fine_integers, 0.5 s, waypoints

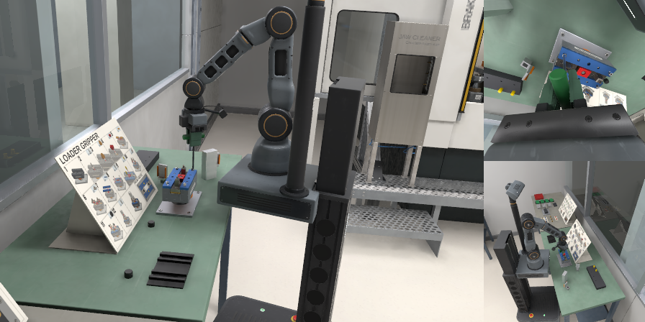R 317 78 1066, -1 -1 -100, -74 67 0, 17. Base. Camera -262 1348 1516, 28 -89 -34, -94 -32 6
31699,7824,106632,12687,-28642,30,1664,0,0,0

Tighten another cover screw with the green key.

31627,7728,107162,15405,-27364,39,0,16,1,1
